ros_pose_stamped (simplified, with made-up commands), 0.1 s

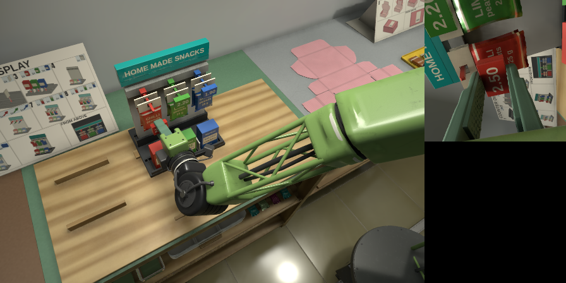R 1079 -25 224, 65 -74 -18, -12 13 -98, 27. Base. Camera 879 393 806, 8 -57 -82, -98 -20 5
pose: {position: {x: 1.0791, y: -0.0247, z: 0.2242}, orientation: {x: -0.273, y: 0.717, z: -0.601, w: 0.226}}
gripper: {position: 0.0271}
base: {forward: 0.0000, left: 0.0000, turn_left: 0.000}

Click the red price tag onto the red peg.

pose: {position: {x: 1.0810, y: -0.0257, z: 0.2345}, orientation: {x: -0.267, y: 0.698, z: -0.621, w: 0.238}}
gripper: {position: 0.0162}
base: {forward: -0.0002, left: -0.0001, turn_left: 0.000}
